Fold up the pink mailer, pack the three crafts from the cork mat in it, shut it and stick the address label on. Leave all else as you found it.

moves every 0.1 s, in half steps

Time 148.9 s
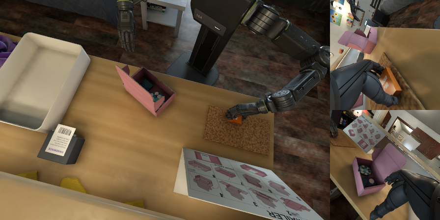C571 R475635373508598482497482402077t513494605i517584606m503585606r489585602l477584588e462612476 L600672299486593465596504473065t513497605i518420606m503419605r489424602l477424591e683631356

L453440517500508500500
L415454522500514500500
L385468528500520500500
L372476530500522500500
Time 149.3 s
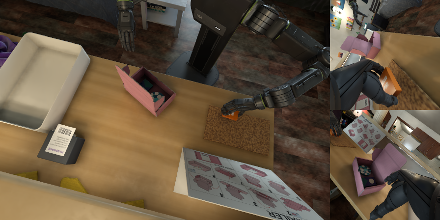C571 R475635373508598482497482402077t513494605i517584606m503585606r489585602l477584588e462612476 L589663302484593466594504467065t513497605i518420606m503419605r489424602l477424591e678625348

L369476533500522500500
L367478532499522502500
L367476532499522502500
L367478532499524502500
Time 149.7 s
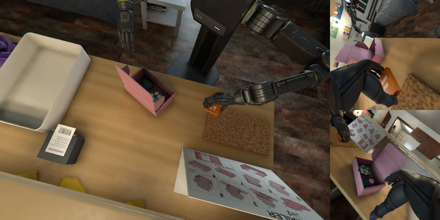C571 R475635373508598482497482402077t513494605i517584606m503585606r489585602l477584588e462612476 L566659308481593468589503455065t513497605i518420606m503419605r489424602l477424591e664614334

L367476532499522502500e386446439
L367478532499522502500e376448448
L367480532499520502500
L368484530499518502500
